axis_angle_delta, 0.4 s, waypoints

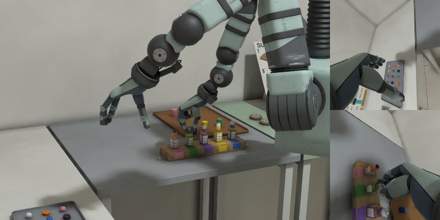R 450 -184 889, 0 0 -100, 100 3 0, 6, tips 12 27 104, 20 44 105, 5 47 105, -8 36 47. L 433 289 1053, 0 0 -100, -100 0 0, 81, tips 13 10 103, 18 -89 104, 3 -89 105, -11 -90 102. Base. Camera -109 1373 1444, 36 -89 -29, -92 -38 0

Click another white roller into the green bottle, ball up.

right position: 0.0 0.0 0.7; rotation: -0.07 1.00 -0.02 0.2; gripper: 0.0; thumb: 0.1 1.0 -0.3; index: -0.1 -0.5 -0.2; middle: 0.0 -0.5 -0.2; ring: 0.0 -0.1 0.1
left position: 0.0 -0.1 0.0
base: 0.0 0.0 0.1
